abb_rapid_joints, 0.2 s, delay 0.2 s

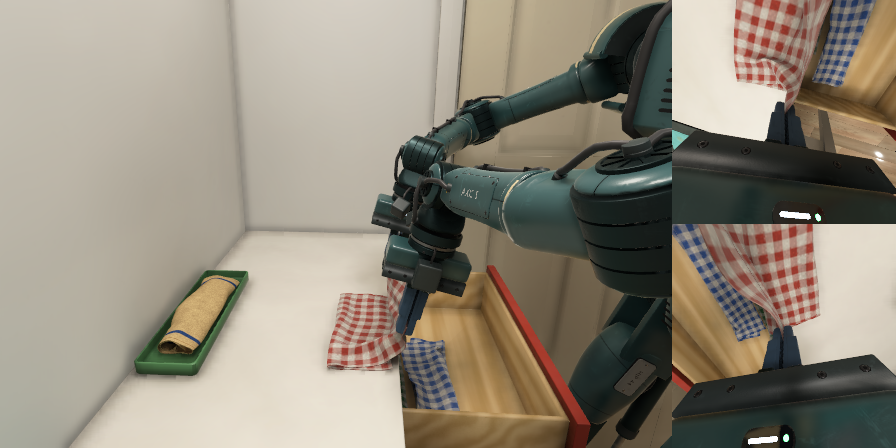R joints 62 34 -83 102 52 -81 -20, 471 -120 867, 24 -1 -97, 97 -2 24, 2. L joints 68 30 -93 103 55 -79 -12, 448 86 862, 23 1 -97, -97 0 -23, 2. Torso joints 447. Base. Camera 481 665 1208, 11 -94 -32, -99 -11 0
T_ROB_R: MoveAbsJ [62.0,34.2,-83.1,101.7,52.3,-80.8,-20.4], vmax, fine, tool0;
T_ROB_R: g_MoveTo 1.9;
T_ROB_L: MoveAbsJ [68.1,29.8,-92.9,103.3,54.7,-78.6,-12.2], vmax, fine, tool0;
T_ROB_L: g_MoveTo 1.9;
Set_torso [447.5];
Set_base [0.0,0.0,0.0];

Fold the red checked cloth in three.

T_ROB_R: MoveAbsJ [64.2,29.6,-80.9,89.3,62.1,-82.9,-29.7], vmax, fine, tool0;
T_ROB_R: g_MoveTo 0.0;
T_ROB_L: MoveAbsJ [69.4,25.8,-90.2,90.4,65.7,-79.6,-23.2], vmax, fine, tool0;
T_ROB_L: g_MoveTo 0.0;
Set_base [0.1,0.0,0.0];
